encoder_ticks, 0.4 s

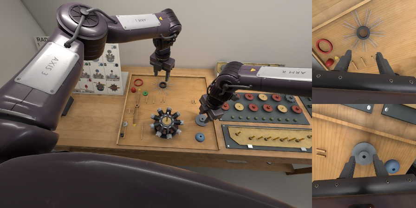R joints 98 30 -123 99 -60 3 37, 468 -147 55, 0 1 -100, -87 -50 0, 40. L joints 96 6 -119 51 -71 23 -63, 621 101 121, 0 0 -100, -33 -94 0, 57. Torso joints 774. Base. Head 13 58. Camera 125 15 650, 52 12 -85, 23 -97 0
3167,2394,643,3169,1369,2079,2469,40,3146,2120,692,2624,1239,2305,1335,57,774,0,0,2048,2197,2705

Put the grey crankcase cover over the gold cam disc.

3136,2384,635,3147,1390,2061,2459,40,3146,2120,692,2625,1239,2305,1335,57,774,0,0,2048,2196,2705
